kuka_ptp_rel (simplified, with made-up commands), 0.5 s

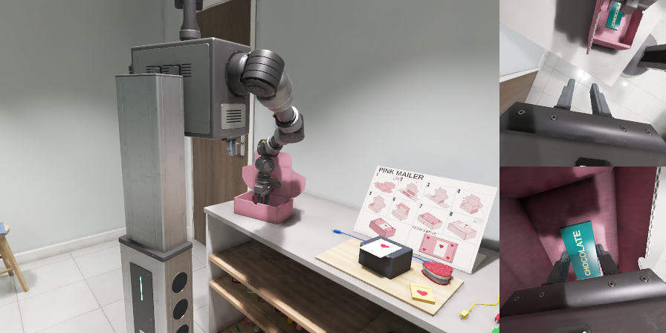R joints 63 -7 -108 50 -62 -12 56, 500 -8 32, 0 0 -100, -100 -3 0, 49. L joints 94 32 -113 89 -60 9 -120, 570 230 257, 2 -17 -98, -100 -4 -1, 30. Torso joints 922. Base. Camera -690 -746 542, 80 55 -22, 57 -82 2

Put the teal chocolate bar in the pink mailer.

R: PTP_REL {A1 -1.37, A2 -1.28, A3 -0.87, A4 -4.02, A5 1.42, A6 1.13, A7 -2.16}
R: GRIP(64.0)
